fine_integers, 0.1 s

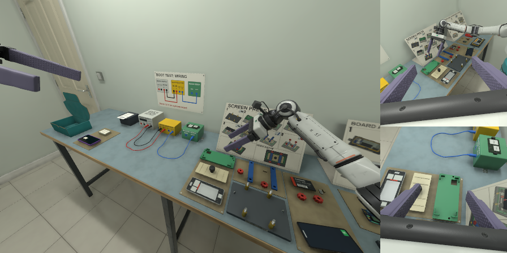R 628 -265 152, 36 58 -73, 85 -53 -1, 106. L 463 217 472, 12 -92 -39, -99 -14 3, 128. Base. Camera 160 -12 506, 87 -12 -48, -13 -99 0
62793,-26538,15236,-23025,-12625,-9020,10600,46277,21677,47164,16243,-13803,10482,12800,0,0,0

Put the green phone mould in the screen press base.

64905,-26063,12338,-23522,-12693,-8713,10600,46282,21692,47165,16230,-13798,10482,12800,-27,1,-2
